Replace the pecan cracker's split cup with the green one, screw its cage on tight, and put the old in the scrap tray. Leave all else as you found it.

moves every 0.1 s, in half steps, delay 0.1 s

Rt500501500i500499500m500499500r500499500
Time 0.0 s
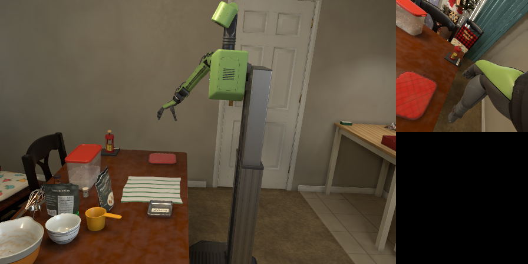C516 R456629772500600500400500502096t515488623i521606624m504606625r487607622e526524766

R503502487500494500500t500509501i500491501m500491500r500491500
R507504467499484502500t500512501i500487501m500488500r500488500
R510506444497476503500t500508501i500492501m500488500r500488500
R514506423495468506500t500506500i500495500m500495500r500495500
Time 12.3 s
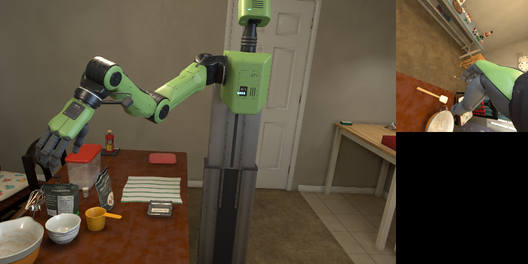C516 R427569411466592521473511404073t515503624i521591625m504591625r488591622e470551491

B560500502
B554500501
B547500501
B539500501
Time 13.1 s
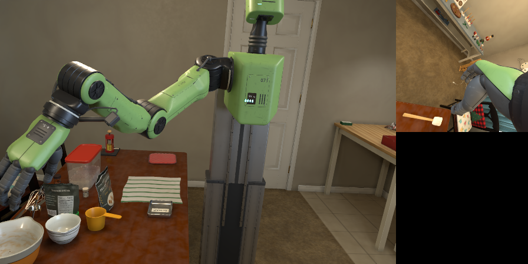C516 R429570379466592521473512404073t515503624i521591625m504591625r488591622e471551456

B502500489
B505500478
R497500500 B509500468
B512500458
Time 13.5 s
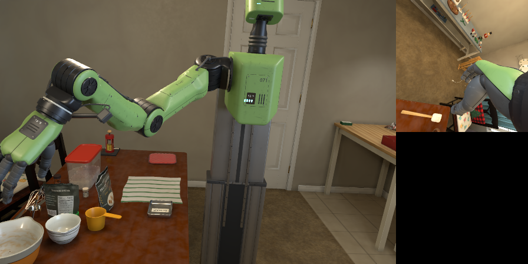C516 R417569387467592523466511407073t515503624i521591625m504591625r488591622e466551459

B514499449
B516499441
R499498504500500500500 B518499436
B519499431
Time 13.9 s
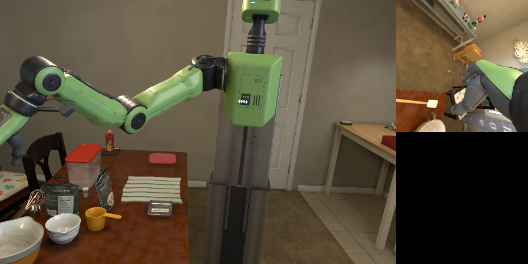C516 R390569408472592529449511415073t515503624i521591625m504591625r488591622e452551469

R498500499 B520499426
B521498423
R499500502 B522498422
B522498423
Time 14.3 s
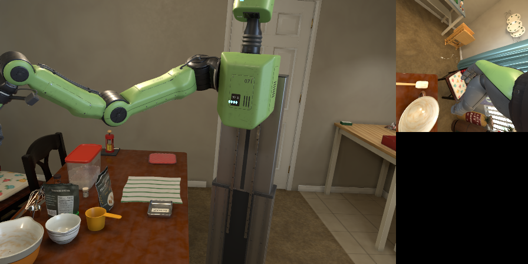C516 R364569437479592534433512427073t515503624i521591625m504591625r488591622e436551486

B521498425
B520498427
B519499432
B518499438
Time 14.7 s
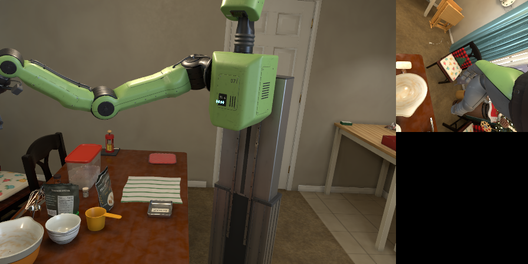C516 R345569474487592538418512444073t515503624i521591625m504591625r488591622e426551505

R501500498 B515499444
B513499452
R503498500 B511499461
B508499471
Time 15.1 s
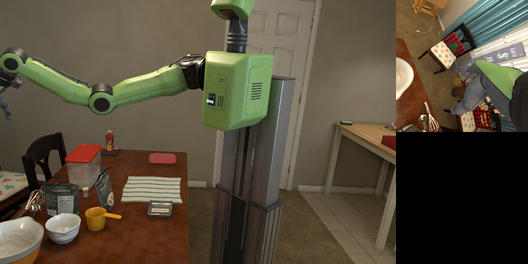C516 R336569502493592539410512458073t515503624i521591625m504591625r488591622e421551519

R503498497 B505500481
hold
R503500497
hold
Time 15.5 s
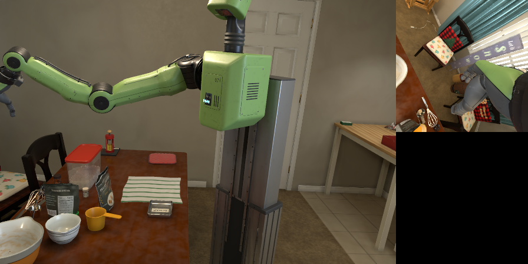C516 R335569506494592539409512460073t515503624i521591625m504591625r488591622e420551522

hold
hold
R509512508496512499500t500503500i500498500m500498500r500498500
R521526515491528498500t500506500i500490500m500490500r500490500
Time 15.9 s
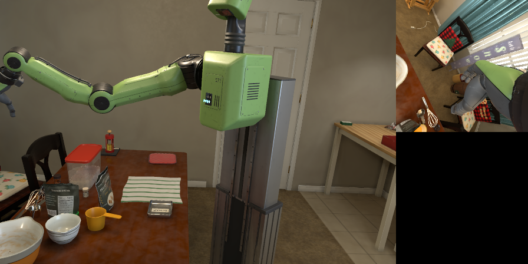C516 R336570506496592538408511463072t515503624i521590625m504590625r488591622e421552522

R534540525486542499500i500490500m500495500r500490500
R542550531483552499500t500505500i500495500m500495500r500495500
R551560539482560500500t500505500i500498500m500497500r500498500
R557566544483568502500t500505500
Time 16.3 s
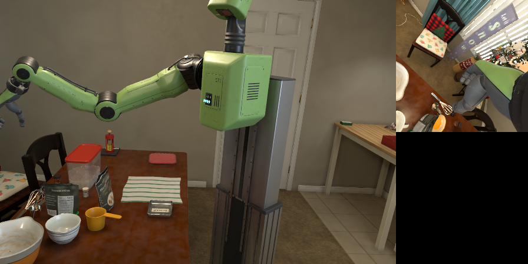C516 R347583513509597524400508505056t515511624i521581625m504582625r488582622e425563530

R563570546483570505500t500507500i500495500
R566572546487572507500t500502500i500499500m500499500
R566574546487572510500
R567574547488572511500
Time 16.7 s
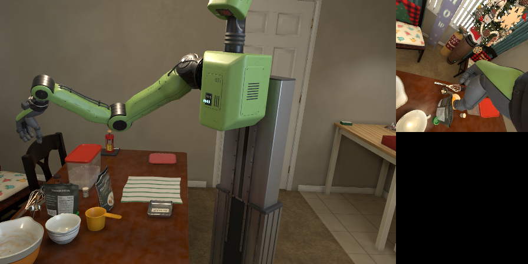C516 R361600523511599507417505556051t515514624i521580625m504581625r488581622e433576543

R564574545490572512500t500499500
R560576544491572514500
R553578543493572515500
R546580538492572516500
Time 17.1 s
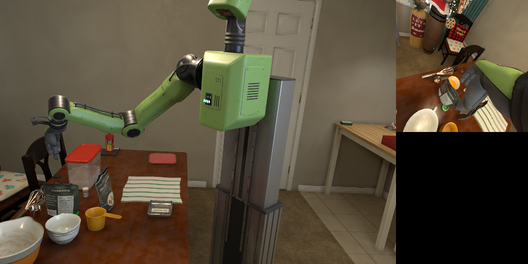C516 R372614531502600497452503588052t515514624i521580625m504581625r488581622e443584552

R539580534493572518500
R532576531495570516500
R528570528496570517500
R525566526499568517500
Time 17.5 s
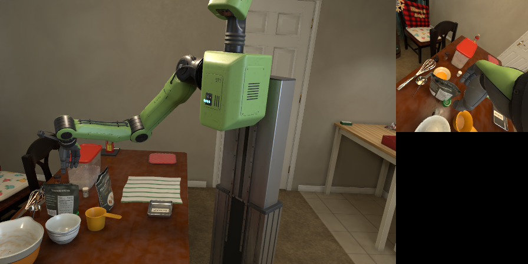C516 R380633538484599497510504599052t515513624i521580625m504581625r488581622e448589552

R521558522502562517500
R517550517502556517500
R514540511503548515500
R512532510504540511500
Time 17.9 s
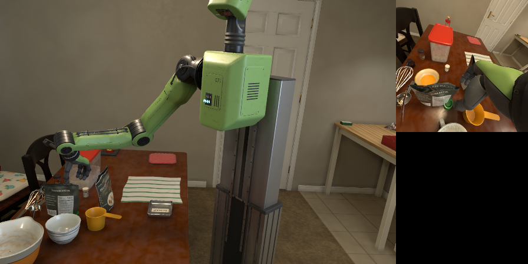C516 R383644542473596507548506588052t515513624i521580625m504581625r488581622e450591548

R509524508504530508500
R506518505502520507500
R504510501502510504500
R503504500500504503500
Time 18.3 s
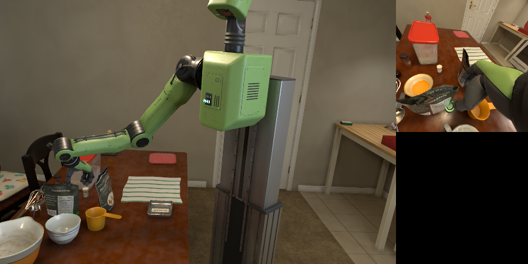C516 R384647543471595513559507581052t515513624i521580625m504581625r488581622e449591546

hold
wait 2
R500502500
R500512500e498512499
R500528500e498530499
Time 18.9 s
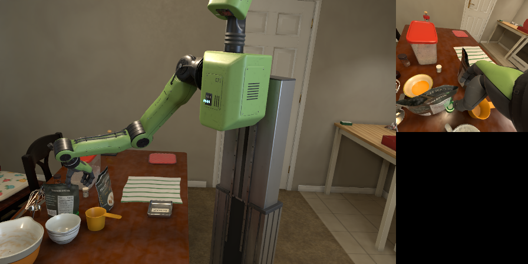C516 R384648544470595513559508580052t515513624i521580625m504581625r488581622e449592546

R500542500e498540499
R500550500e500542497
R500548497e500542497
R500544497e500542497
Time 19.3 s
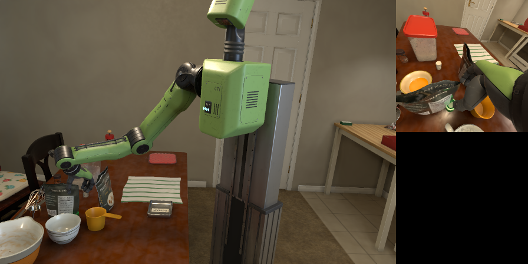C516 R384658544470595512559508580052t515513624i521580625m504581625r488581622e450601545

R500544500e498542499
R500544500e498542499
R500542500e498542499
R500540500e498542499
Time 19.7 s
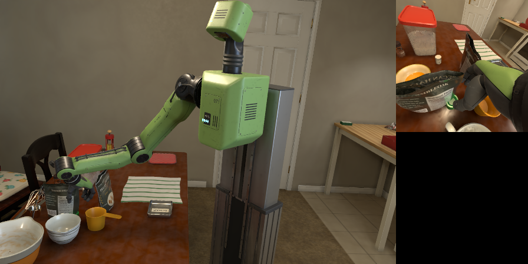C516 R384669543470595512559508580052t515513624i521580625m504581625r488581622e450611545

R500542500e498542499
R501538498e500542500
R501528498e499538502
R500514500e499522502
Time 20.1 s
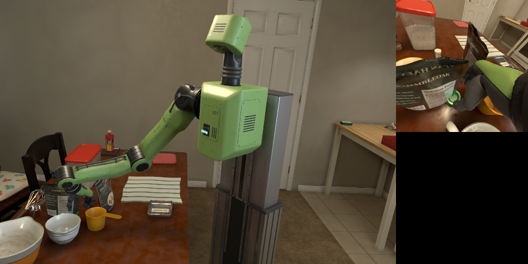C516 R384676543470595512559508580052t515513624i521580625m504581625r488581622e450620546

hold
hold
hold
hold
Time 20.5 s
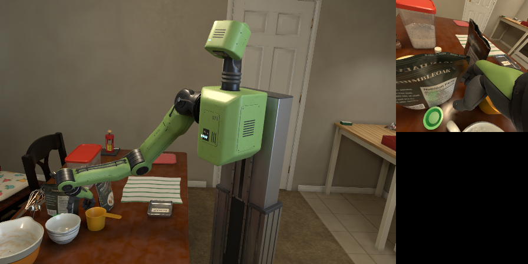C516 R384677543470595513559508580052t515513624i521580625m504581625r488581622e449621546

R500498500
R500488500e498488499
R500472500e498472499
R500458500e498460499
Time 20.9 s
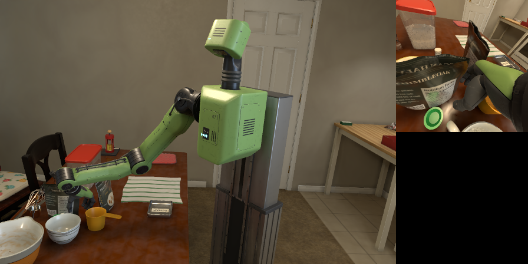C516 R384673543470595513559508580052t515513624i521580625m504581625r488581622e449618546

R503448500e499456502
R502446501e499456502
R500452500e499456502
R500458500e498458499
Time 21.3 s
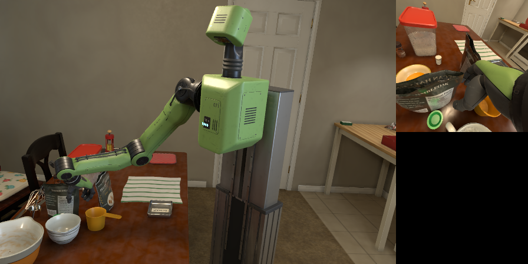C516 R384662543470595513559508581052t515513624i521580625m504581625r488581622e449608546

R500466500e500458497
R502482501e501470496
hold
hold
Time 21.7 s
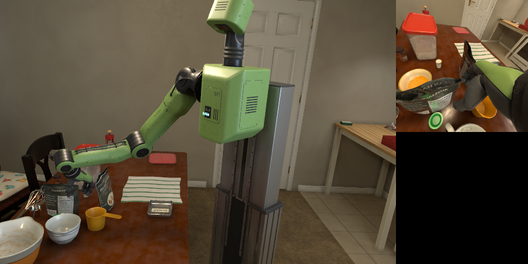C516 R384658544470595513559508580052t515513624i521580625m504581625r488581622e450601546

hold
hold
R500496500
R493482505501492498500
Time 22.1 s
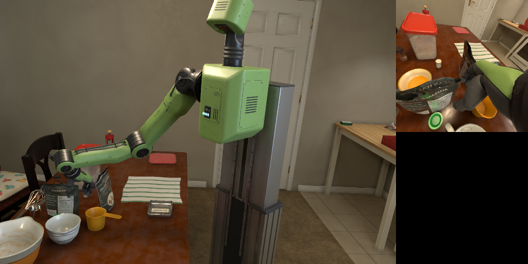C516 R384658544470595513559508580052t515513624i521580625m504581625r488581622e449602546

R487468513501482498500
R481454520503472500500
R477440522504462498500
R471428523508448496500
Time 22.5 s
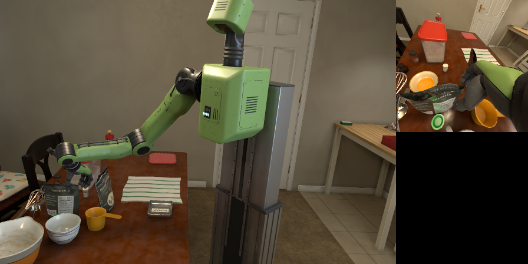C516 R380648547469595509541505591052t515513624i521580625m504581625r488581622e449600553

R468422517511436493500
R467432506512430492500
R468448495513428490500
R471468482514428489500
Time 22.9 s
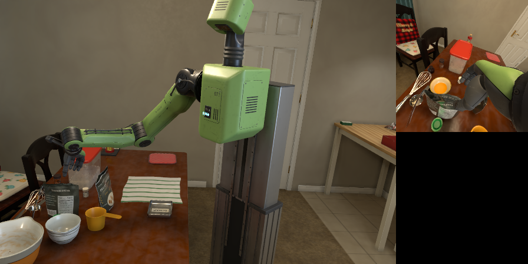C516 R373633549473596502491495599052t515513624i521580625m504581625r488581622e449595565

R470484470513428487500
R472502462513428487500
R474516453513428487500
R478532448514430486500
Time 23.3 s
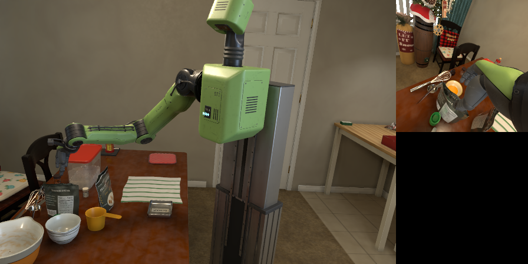C516 R367633541483598500439489578052t515513624i521580625m504581625r488581622e450595567

R479544447516430487500
R483558448516428490500
R488570454519430492500
R494582469522434492500
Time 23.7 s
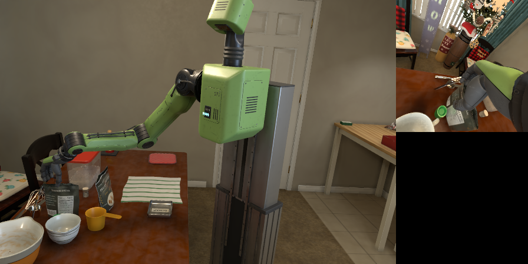C516 R364645530490599506407489534052t515513624i521580625m504581625r488581622e453599562

R498590483525438492500
R504586498523448493500
R506578508522458495500
R510566513518466497500
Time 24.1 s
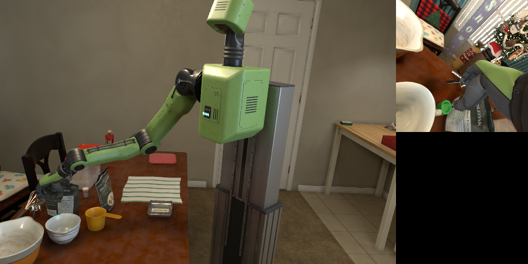C516 R364665530490597522401493489052t515513624i521580625m504581625r488581622e456603558

R510552513515472497500
R508540512513480497500
R505528509508486499500
R502514504
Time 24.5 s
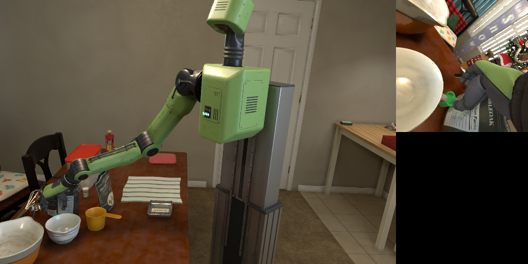C516 R365672533488595529403495475052t515513624i521580625m504581625r488581622e457604557

R502506501501498498500
hold
R501500498500500500500
hold
hold
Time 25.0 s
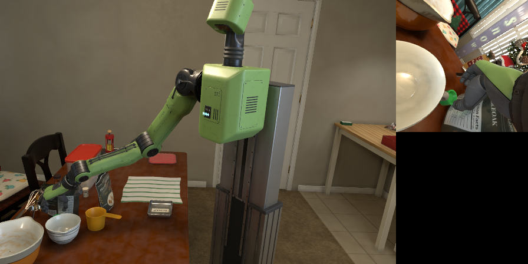C516 R365673533488595529404496474052t515513624i521580625m504581625r488581622e457604556

R502510501499498502500
R503520503499496502500
R506530505497496500500
R506532505497496500500
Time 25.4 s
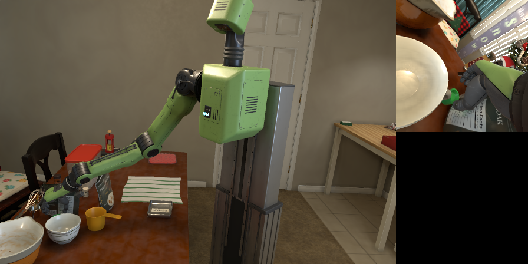C516 R366677533486595528404495472052t515513624i521580625m504581625r488581622e458605556

R506532505497496500500
R503528503497496500500
R502522501
R500514500499498502500
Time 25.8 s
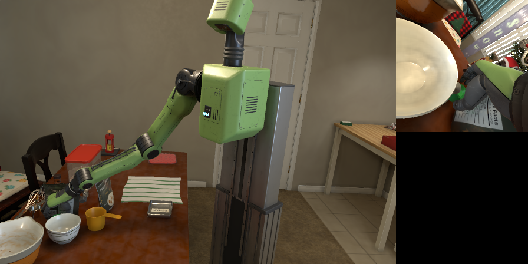C516 R367684534485596526405494469052t515513624i521580625m504581625r488581622e458606553

R500508500
R500504500
hold
hold
Rt500504500i500496500m500495500r500496500
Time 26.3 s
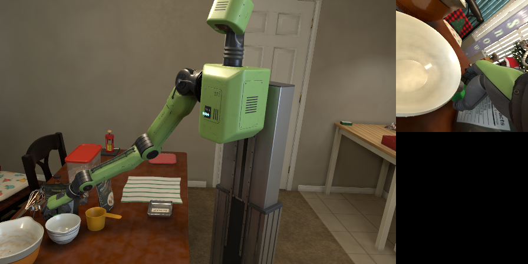C516 R367685534485596525405493469052t515514624i521580625m504580625r488581622e458606553

Rt500512500i500488500m500488500r500488500
Ri500488500m500488500r500488500
Rt500501500i500499500m500499500r500493500
Rt500506499i500498499m500499499r500496500
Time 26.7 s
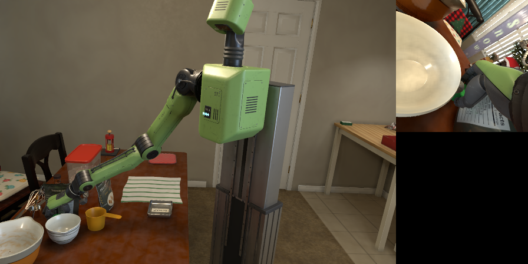C516 R367685534485596525405493469037t515520625i521572626m504572626r488569622e458606553

R500500500500500500500t501513497i500495498m500497498
Rt501517496i500491498m500495498
hold
Rt501515497i499490498m500493499r500498500
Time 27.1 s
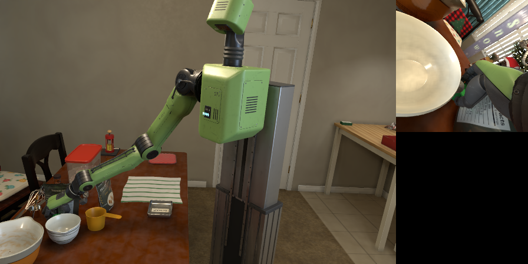C516 R367685534485596525405493469033t515523624i522571625m504572625r488567622e458606553

hold
R501498498t501512498i499491499m500494499
Rt501510498i500493499m501495499
R500498500
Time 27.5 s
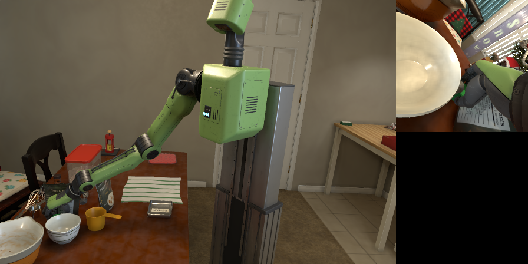C516 R367685534485596525405493469034t515522624i521571626m504572626r488566622e458606553

R500494500500502500500t500511498
R500486497500504500500
R497476495
R494466492502502501500
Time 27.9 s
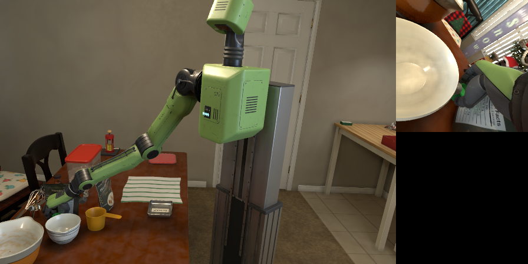C516 R366681533485596526405493471034t515522624i521570625m504572626r488566622e458605554

R486456491502498504500
R479448491502492510500
R479438488504488514500
R484430485506486512500
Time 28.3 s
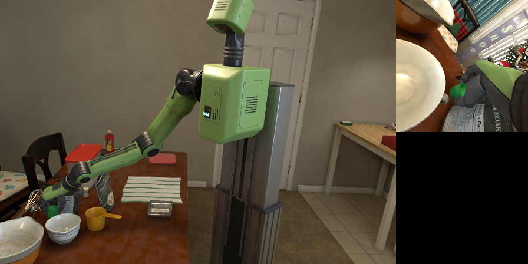C516 R362668531477593527407487464034t515522624i521570625m504572626r488566622e458604558

R499426473507482513500
R519430461507480511500
R542446454505482507500t501512497
R564466454502484501500t501514497i499492498m500495498
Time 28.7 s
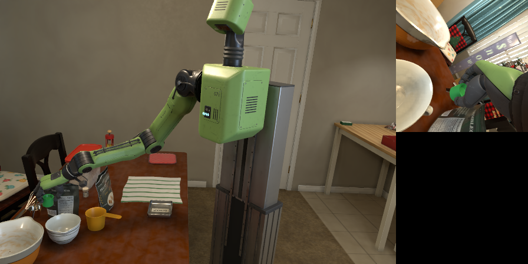C516 R365655524467591527414483452034t515522624i521570625m504572626r488566622e461603565

R577484457501486496500t501516496i499491498m500494498
R584496460501488493500
R586502464499490492500
R585506469498492490500
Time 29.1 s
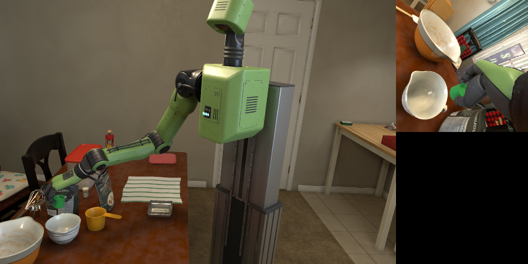C516 R383653515468592524418486444033t515523624i521570625m504571625r488566622e470605569

R582508472496494489500
R574506475496496489500
R565504481498498490500
R555504486498498493500
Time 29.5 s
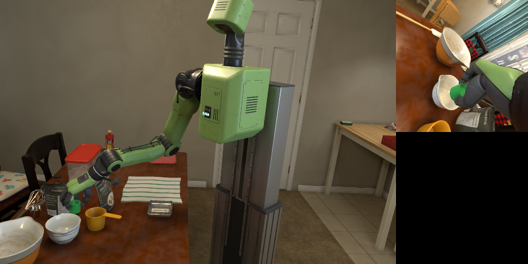C516 R399654510475594521419491442033t515523624i521570625m504571625r488566622e479608570

R543504489497498495500
R532502490498498496500
R521502494
R510502498500500497500
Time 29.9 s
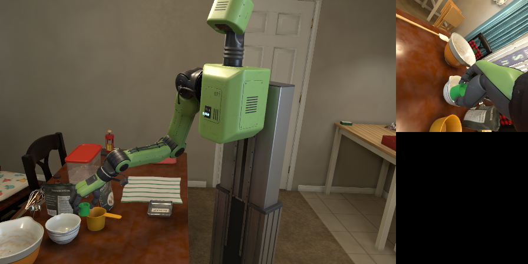C516 R407655508477595519420493441033t515523624i521570625m504571625r488566622e483609571

hold
hold
hold
hold
B497500502
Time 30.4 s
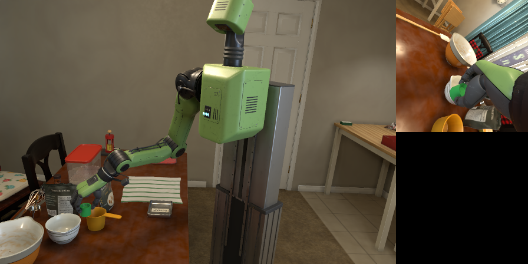C516 R407655508478596519420493441033t515523624i521570625m504571625r488566622e483609571

B492500505
B488500509
B485500512
B481500514
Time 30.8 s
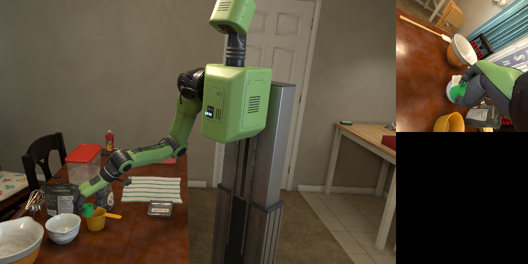C516 R411655508477596519421493439033t515523624i521570625m504571625r488566622e486609572

B477500516
R500498500 B473499519
B470499521
R501498498 B466499522
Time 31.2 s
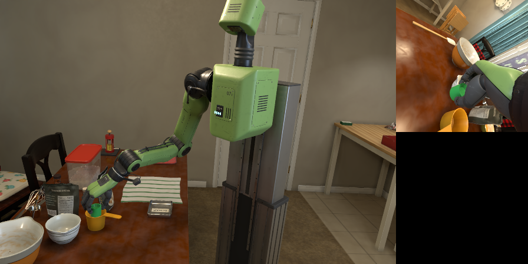C516 R419655509476596518424493435033t515523624i521570625m504571625r488566622e491609577

B463499524
B459499526
B456499528
B453499531
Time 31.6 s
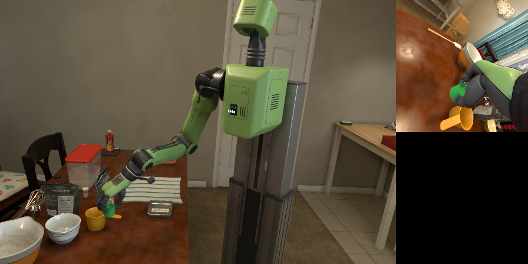C516 R433655511475596516430493429033t515523624i521570625m504571625r488566622e499609585

B450498533
B447498535
B445498535
B442498537
